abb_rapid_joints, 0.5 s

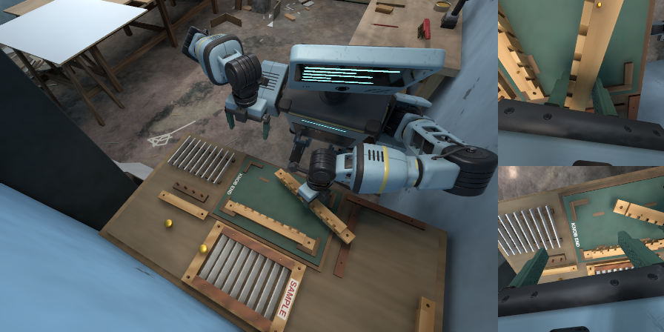R joints 4 136 68 110 -43 98 -120, 376 -213 1143, 0 0 -100, 0 100 0, 110. L joints 151 19 -104 105 -66 81 -37, 446 45 961, 2 3 -100, -89 46 0, 34. Torso joints 331. Base. Camera 811 25 1675, -48 -28 -83, -42 91 -6
T_ROB_R: MoveAbsJ [3.6,135.8,67.6,110.1,-43.1,98.3,-119.5], vmax, fine, tool0;
T_ROB_R: g_MoveTo 110.0;
T_ROB_L: MoveAbsJ [151.0,19.3,-104.4,105.4,-66.0,80.8,-36.9], vmax, fine, tool0;
T_ROB_L: g_MoveTo 34.3;
Set_torso [331.4];
Set_base [0.0,0.0,0.0];

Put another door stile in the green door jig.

T_ROB_R: MoveAbsJ [3.7,135.9,67.6,109.9,-43.1,98.4,-119.5], vmax, fine, tool0;
T_ROB_L: MoveAbsJ [153.3,2.6,-104.7,103.7,-61.7,74.0,-2.7], vmax, fine, tool0;
T_ROB_L: g_MoveTo 0.9;
Set_torso [330.5];
Set_base [0.1,-0.1,0.0];
